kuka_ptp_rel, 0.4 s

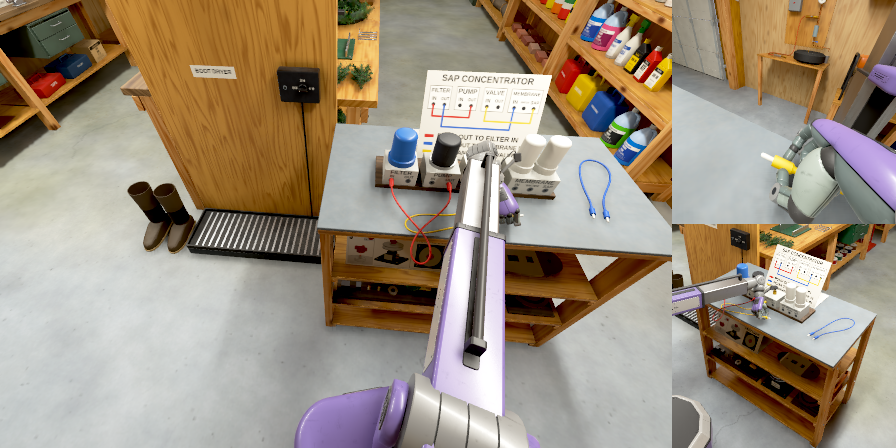R joints 31 86 251 -40 -108 160, 554 -477 881, -4 -49 -87, -99 10 -1, 0, tips 17 35 104, 19 60 104, 7 32 75, -8 29 68, -17 30 59. Torso joints 607. Base. Camera 33 157 1583, 64 -11 -76, -16 -99 0

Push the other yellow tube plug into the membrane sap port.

PTP_REL {A1 0.14, A2 0.00, A3 -2.1, A4 -0.46, A5 0.85, A6 -1.14}
GRIP(0.3)
SET_thumb({thumb_x 0.5, thumb_y 3.3, thumb_z -1.7})
SET_index({index_x 1.1, index_y -3.1, index_z -1.6})
SET_middle({middle_x 0.1, middle_y 0.5, middle_z -2.6})
SET_ring({ring_x 0.1, ring_y 0.4, ring_z -2.2})
SET_little({little_x -0.3, little_y 0.1, little_z -1.1})
